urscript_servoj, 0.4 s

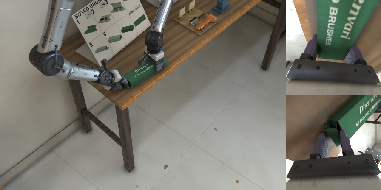R joints 9 39 -101 85 -18 -4 -51, 62 -127 34, -3 65 -76, 22 74 63, 32. L joints -23 16 -52 88 -11 -62 -28, 51 82 25, 0 1 -100, -100 -6 0, 62. Torso joints 666. Base. Camera 1086 -693 1378, -52 35 -78, 59 81 -3
servoj([0.1650, 0.6844, -1.7545, 1.4826, -0.3218, -0.0772, -0.8905]) # right
rq_move(169) # right
servoj([-0.4083, 0.2800, -0.9080, 1.5342, -0.1837, -1.0789, -0.4958]) # left
rq_move(87) # left
set_torso([0.666])
set_base([0.000, 0.000, 0.0000])

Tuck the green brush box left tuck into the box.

servoj([0.1788, 0.6738, -1.7763, 1.4829, -0.3103, -0.0996, -0.8845]) # right
servoj([-0.4077, 0.2777, -0.9083, 1.5330, -0.1867, -1.0854, -0.4957]) # left
rq_move(113) # left
